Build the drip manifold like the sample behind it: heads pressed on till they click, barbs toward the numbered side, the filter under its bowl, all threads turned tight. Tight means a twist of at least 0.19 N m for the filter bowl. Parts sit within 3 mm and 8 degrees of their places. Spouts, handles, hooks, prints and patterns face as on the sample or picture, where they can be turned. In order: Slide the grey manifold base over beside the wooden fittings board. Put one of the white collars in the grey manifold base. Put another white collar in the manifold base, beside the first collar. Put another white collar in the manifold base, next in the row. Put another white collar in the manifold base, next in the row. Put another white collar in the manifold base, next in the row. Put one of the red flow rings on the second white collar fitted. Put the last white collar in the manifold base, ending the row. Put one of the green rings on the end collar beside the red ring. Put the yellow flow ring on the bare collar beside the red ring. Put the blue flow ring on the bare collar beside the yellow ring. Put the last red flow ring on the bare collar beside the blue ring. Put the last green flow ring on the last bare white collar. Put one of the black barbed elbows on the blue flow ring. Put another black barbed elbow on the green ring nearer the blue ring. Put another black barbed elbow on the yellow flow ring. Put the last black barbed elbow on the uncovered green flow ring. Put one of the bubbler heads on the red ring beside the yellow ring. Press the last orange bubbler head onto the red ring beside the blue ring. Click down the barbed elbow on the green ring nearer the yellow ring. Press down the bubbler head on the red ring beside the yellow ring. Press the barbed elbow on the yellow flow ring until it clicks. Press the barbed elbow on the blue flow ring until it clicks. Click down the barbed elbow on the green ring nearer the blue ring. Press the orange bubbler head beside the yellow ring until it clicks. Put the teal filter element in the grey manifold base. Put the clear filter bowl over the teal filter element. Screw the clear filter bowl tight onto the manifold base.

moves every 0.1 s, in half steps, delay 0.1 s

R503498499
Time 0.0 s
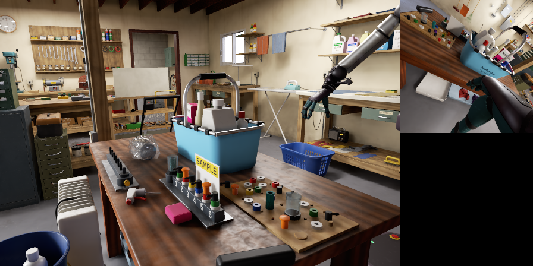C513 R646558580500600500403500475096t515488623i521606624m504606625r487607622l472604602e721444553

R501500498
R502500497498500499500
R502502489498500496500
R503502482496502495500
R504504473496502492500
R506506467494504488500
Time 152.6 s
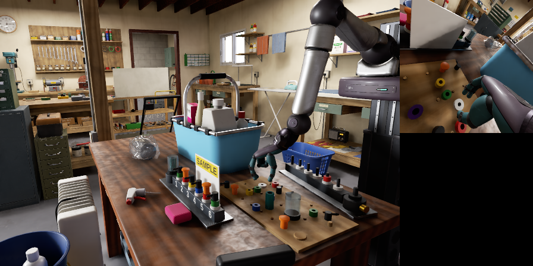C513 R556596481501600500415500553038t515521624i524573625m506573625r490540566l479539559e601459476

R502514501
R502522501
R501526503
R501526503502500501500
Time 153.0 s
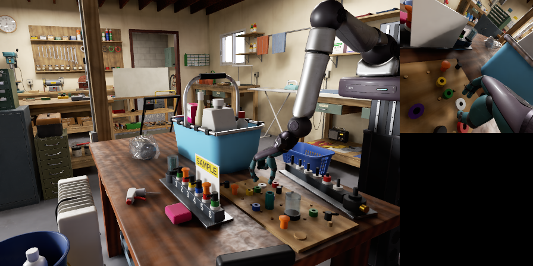C513 R556598481500600500415499553038t515521624i524573625m506573625r490540566l479539559e601461475

R501522503
hold
hold
hold
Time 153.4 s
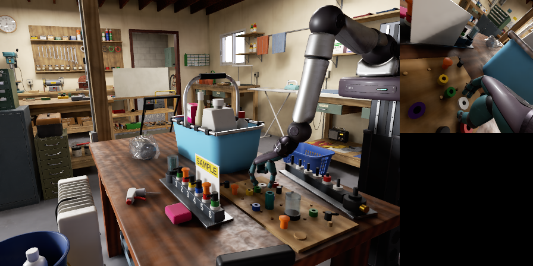C513 R556602481499600501415499553038t515521624i524573625m506573625r490540566l479539559e601465474

hold
hold
Rt499500500
R502500504
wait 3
R499500504t499505500i500495500m500495500
R497500505
Ri500495500m500495500
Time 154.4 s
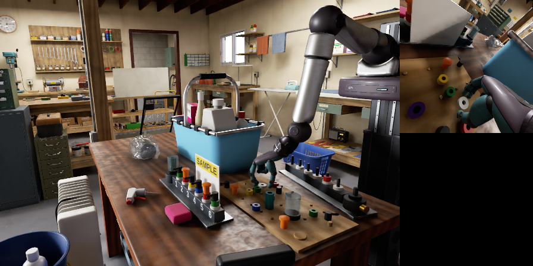C513 R556602481499600501415499553034t515521625i524570626m506570625r490540566l479539559e601465474

R495502504t500506500i500495500m500495500
R498502503t500506500i500495500m500495500
R498500503t500507500i500494500m500495500
R498498503t500509499i500494500m500494500
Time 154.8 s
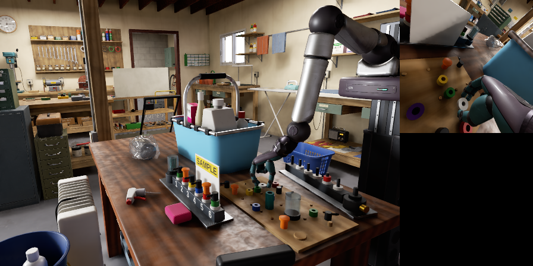C513 R556602482500600501415499553027t515523625i524564626m506564626r490540566l479539559e600465474

R499492504t500506499i500498500m500499500
R501472506t501511498i499498499m500498499
R507450507t502515496i499495498m500495497r500500497l500500498
R517424517t502517495i498492497m500492496
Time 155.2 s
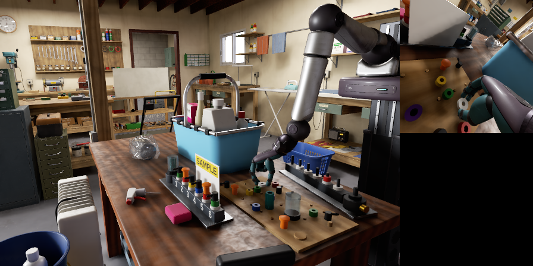C513 R555599482499600501415499553024t514525625i524563626m506564626r490540566l479539559e601464475

R533410530498502499500t502515496r500500497l501500497
R550406547498504499500m499492497r500500497
R568410564498506499500l501501498
R581424576498508499500r500500497l500500498
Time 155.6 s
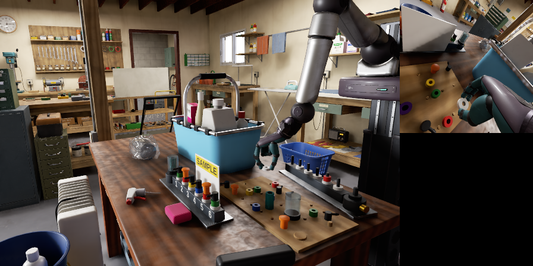C513 R561585487499600500416499554023t515526625i523563625m506563625r490540561l479539556e604449478

R590438584499508497500
R597456589499510497500r500501497l500500498
R598470590500508500500
R595484588500508500500
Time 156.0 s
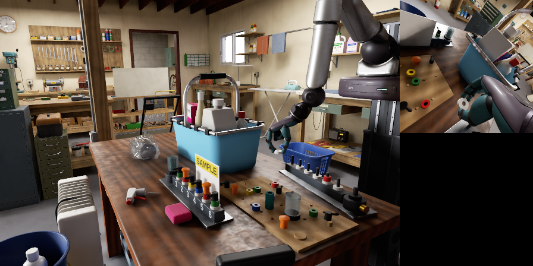C513 R576575502500600500419500558023t515526625i523563625m506563625r490541558l479540553e608436484

R586492579500508500500t501515496r499501498l500501498
R572498564
R558500550500506500500
R541500536r500502499l500501499
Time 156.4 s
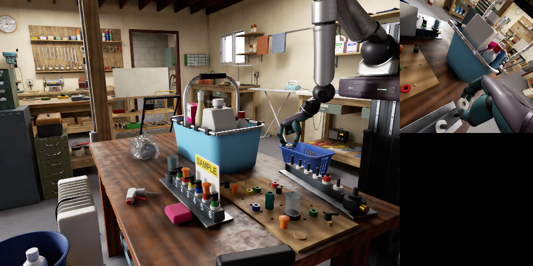C513 R590573514500600500421500561023t514526625i523563625m506563625r490541556l478541551e606435492

R526502523
R513506514
R507514507
R502518504
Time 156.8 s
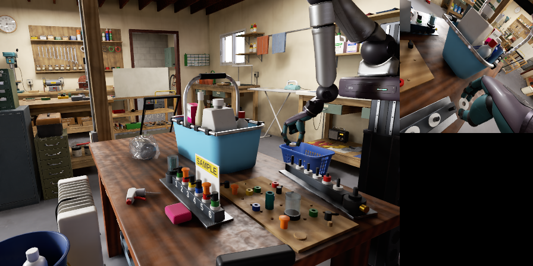C513 R594574518500600500422500562023t514526625i523563625m506563625r490543556l478542551e603436494

R502522501
R502518501
hold
R501504503
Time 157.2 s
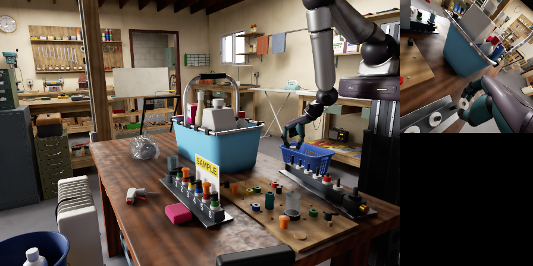C513 R595577518500600500422500562023t514526625i523563625m506563625r490543556l478542551e601440494

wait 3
R502500501
hold
hold
R503508499
R504516498502500504500
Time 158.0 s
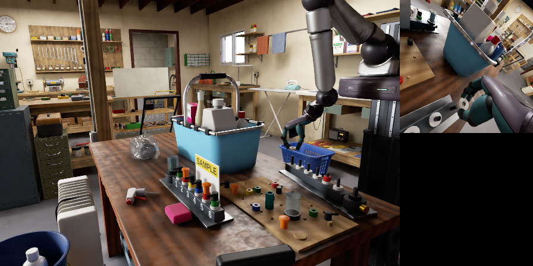C513 R595578518500600500422500562023t514526625i523563625m506563625r490543556l478542551e600441494

R502526497
R505530496504500505500
R504528498
R503524499
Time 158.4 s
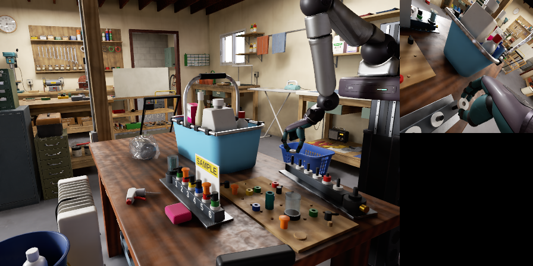C513 R595581518498600502422497562023t514526625i523563625m506563625r490543556l478542551e598446492

R500520500
R502518501
R502524501
R502530501
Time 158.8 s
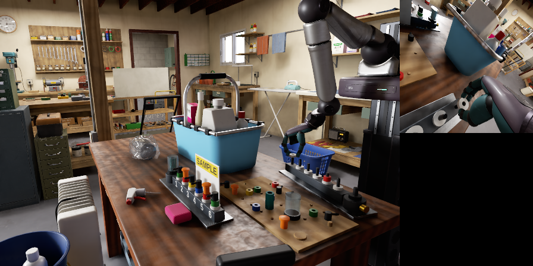C513 R595585517497600502422496562023t514526625i523563625m506563625r490543556l478542551e597451491

R502534501
R502534501
R502530501
R502524501
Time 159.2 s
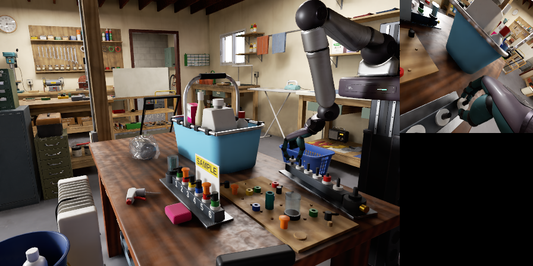C513 R595591517497600502422496562023t514526625i523563625m506563625r490543556l478542551e595457490

hold
hold
hold
Rt501511498i499494498m500494498
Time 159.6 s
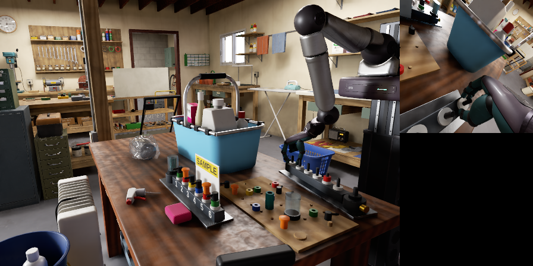C513 R595594517497600502422496562023t514526624i523563625m506563625r490543556l478542551e594461490

R502500501t500504499i500498499m500498499
Rt500499500i500501500m500501500
Rt500497500i500503500m500503500
R503494502t500495500i500505500m500505500
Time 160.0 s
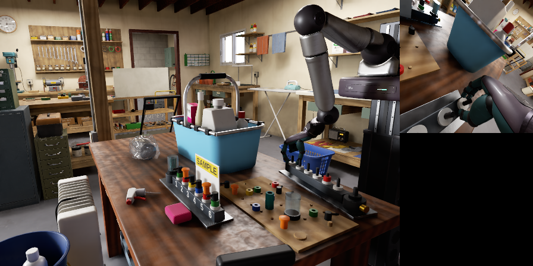C513 R595594517497600502422497562025t514525624i524564625m506565626r490543556l478542551e594460490

R502486501t501493500i500509500m500508500r500498504l500499504
R500468500t501496500i500506500m500506500l500499503
R499452494t501500500r500498507l501498505
R498440479500504500500r500500504l500500503e528430498
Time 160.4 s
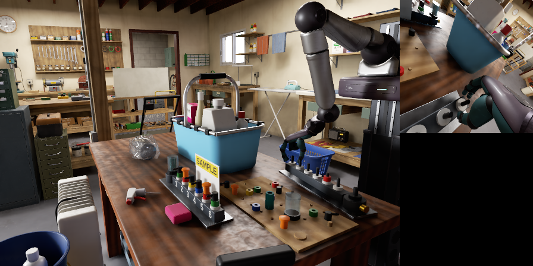C513 R595590517497600502422496562039t514519624i524572625m506573626r490541559l478540554e594458490

R496440461500508500500m500499500r500500502l500500503e539424483
R489450434498512499500t500501500r500500502
R486464410497516498500r500500502l501500502
R482480388497520498500r500500502
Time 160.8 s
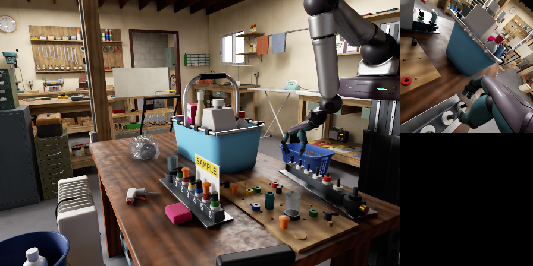C513 R594582512497600502424496565037t515521624i524572625m506572626r490541563l478540557e600446488

R483490374497522498500r500500502
R481496365498524496500l500499501
R482498364498524496500r500499501e513506475
R483500367498524496500
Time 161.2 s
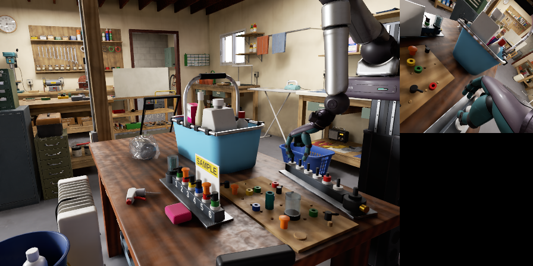C513 R590579488499600501434498575036t515521624i524572625m506572626r490541566l478539559e608441479

R483500369497526498500
R484500368498524499500
R483498367498524499500
R482500368500524500500
